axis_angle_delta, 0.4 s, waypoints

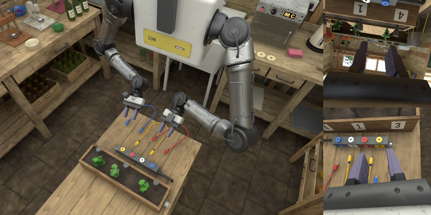R 249 -104 189, 81 11 -58, 14 -99 0, 36. L 251 93 191, 81 -12 -58, 14 99 0, 36. Base. Camera 753 290 1085, -56 -25 -79, -45 89 4

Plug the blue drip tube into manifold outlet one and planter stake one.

right position: -5.8 -6.3 -7.9; rotation: -0.01 0.88 0.48 2.0
left position: -5.2 -12.9 -7.5; rotation: 0.06 0.82 -0.56 2.3; gripper: 3.3
base: 0.0 0.0 0.0
